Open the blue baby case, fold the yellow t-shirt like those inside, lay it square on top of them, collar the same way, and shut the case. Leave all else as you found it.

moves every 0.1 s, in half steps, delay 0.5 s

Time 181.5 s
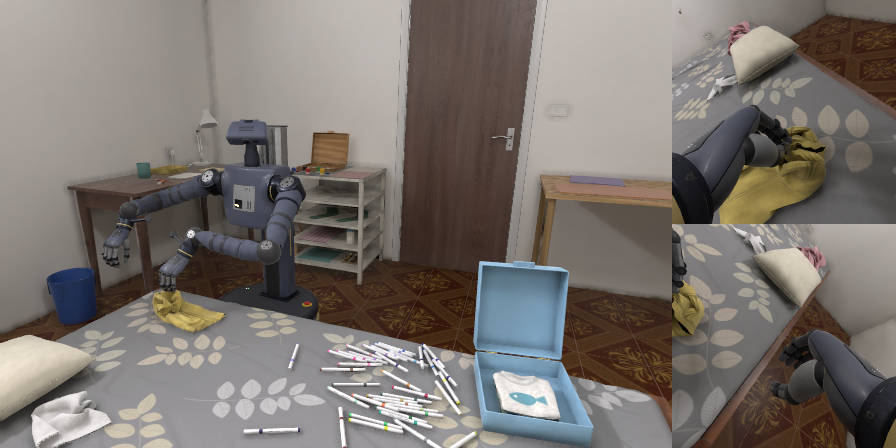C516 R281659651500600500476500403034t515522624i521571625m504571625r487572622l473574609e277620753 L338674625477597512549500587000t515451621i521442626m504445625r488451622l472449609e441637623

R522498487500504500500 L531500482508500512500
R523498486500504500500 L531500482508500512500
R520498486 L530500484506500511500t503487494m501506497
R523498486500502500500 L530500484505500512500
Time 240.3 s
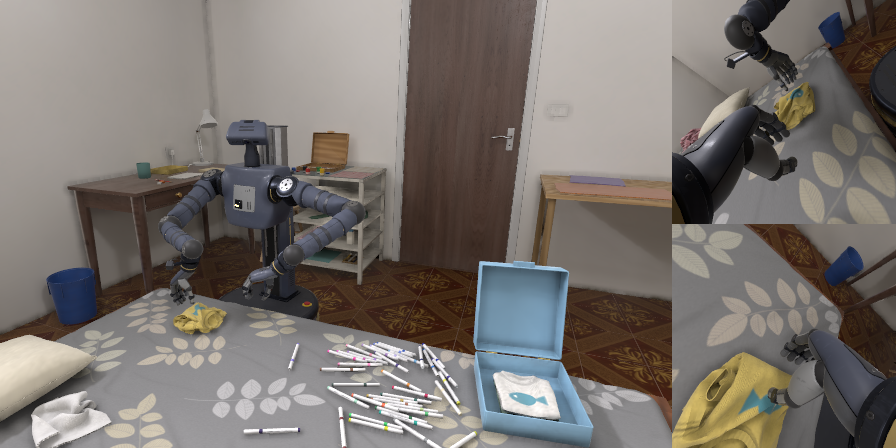C516 R355685616523597489413526543054t515512625i521581625m504582625r488582622l472584609e324628677 L429670597479598502597521487034t515477624i521429625m504428625r487428622l472426609e517603641

R501520498e505500497
R501520498e504494495
R500520497502500501500e505494497
R500520500e505496497
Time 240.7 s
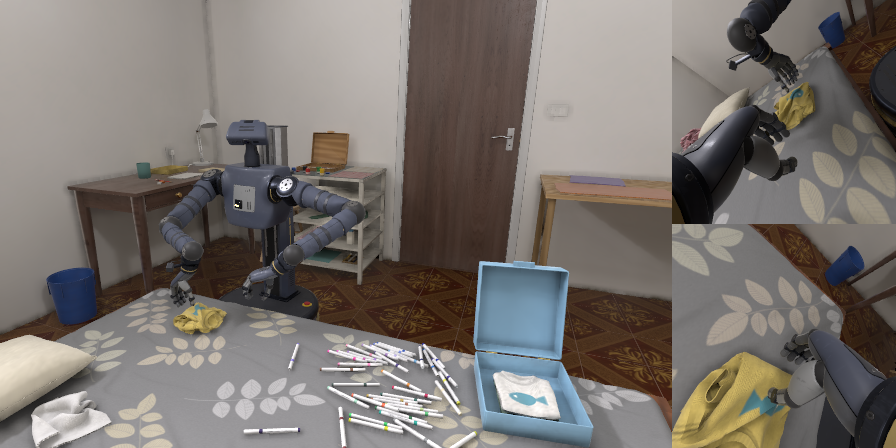C516 R355687616523597489413526543054t515512625i521581625m504582625r488582622l472584609e324629677 L429670597479598502597521487034t515477624i521429625m504428625r487428622l472426609e517603641

R501518498
R500514500
R500512500
R500508500
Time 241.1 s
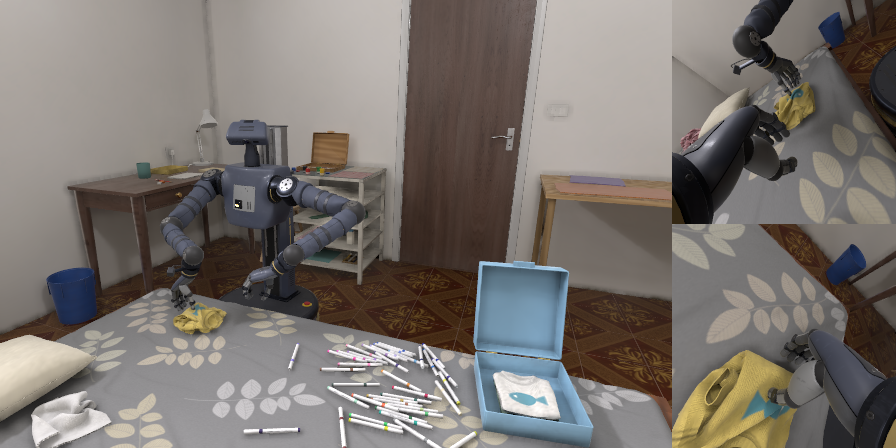C516 R356692615523597489413525543054t515512625i521581625m504582625r488582622l472584609e326629676 L429670597479598502597521487034t515477624i521429625m504428625r487428622l472426609e517603641

hold
Rr500497500l500497500
R501500498t500508499i500496500m500498499r500494500l500494500
R503502497t501518497i500491499m500495499l500495500
